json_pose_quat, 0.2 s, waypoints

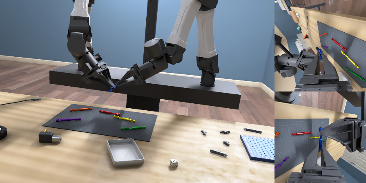R 357 -53 113, 0 67 -74, 0 74 67, 8. L 313 -44 110, 43 -77 -48, 0 53 -85, 8. Camera 1239 241 361, -94 -21 -27, -24 97 7
{"right": {"position": [0.357, -0.053, 0.113], "rotation": [0.000, -0.002, -0.934, -0.358], "gripper": 0.008}, "left": {"position": [0.313, -0.044, 0.110], "rotation": [0.192, -0.107, 0.852, -0.475], "gripper": 0.008}}

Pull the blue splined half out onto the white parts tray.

{"right": {"position": [0.358, -0.053, 0.113], "rotation": [0.000, -0.003, -0.934, -0.356], "gripper": 0.000}, "left": {"position": [0.308, -0.043, 0.110], "rotation": [0.193, -0.102, 0.854, -0.472], "gripper": 0.000}}
